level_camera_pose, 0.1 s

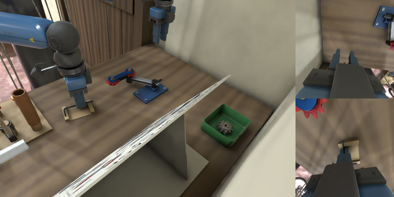R -192 436 434, 0 100 0, 46 0 -89, 3. L 72 339 734, 0 100 0, -73 0 -68, 30. Base. Camera 1276, 4 68 73, 100 -6 0
R452609358500600500546500411003 L518585433500600500427500432030 B500500500

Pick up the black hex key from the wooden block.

R452606358500600500546500411000 L516584430498600497427497432030
